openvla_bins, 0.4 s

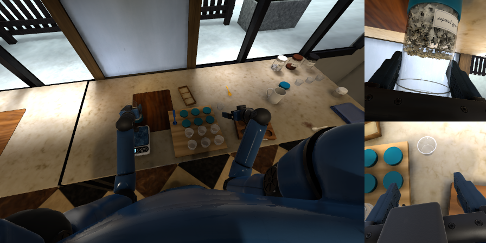R 293 -51 779, -17 -14 97, 96 -22 14, 94. L -302 -84 815, -16 -45 88, -98 16 -10, 76. Base. Head -10 57. Camera 753, 0 -54 -84

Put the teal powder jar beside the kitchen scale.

128 128 128 128 128 128 255 129 133 133 128 128 128 180 128 128 128 128 128
